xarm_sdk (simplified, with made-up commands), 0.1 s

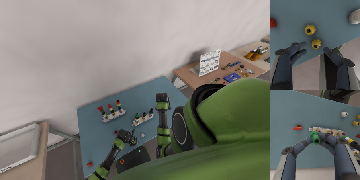R 334 -392 1023, -4 12 -99, -26 96 12, 14, tips 0 -15 144, 12 16 146, -12 16 146. L 225 -50 861, 9 10 -99, -63 -77 -13, 45, tips 0 32 146, 12 -31 147, -12 -30 147. Base. Camera 99 -33 1788, 55 -26 -79, -43 -90 0
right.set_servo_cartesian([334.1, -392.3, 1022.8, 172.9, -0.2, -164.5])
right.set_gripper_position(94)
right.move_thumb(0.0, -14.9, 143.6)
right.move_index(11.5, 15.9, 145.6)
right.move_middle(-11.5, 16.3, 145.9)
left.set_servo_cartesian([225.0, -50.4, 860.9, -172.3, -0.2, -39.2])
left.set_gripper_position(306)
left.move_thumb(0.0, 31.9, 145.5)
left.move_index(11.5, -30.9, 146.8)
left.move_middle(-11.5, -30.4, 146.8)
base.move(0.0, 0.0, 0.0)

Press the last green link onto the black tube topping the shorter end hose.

right.set_servo_cartesian([361.5, -357.3, 1040.5, 172.4, -0.1, -164.5])
right.set_gripper_position(0)
right.move_thumb(0.0, 7.6, 133.0)
right.move_index(11.5, -3.1, 137.6)
right.move_middle(-11.5, -4.6, 136.4)
left.set_servo_cartesian([225.3, -50.6, 860.4, -172.4, -0.2, -39.3])
left.move_thumb(0.0, 31.4, 145.7)
left.move_index(11.5, -30.6, 147.0)
left.move_middle(-11.5, -30.8, 146.8)
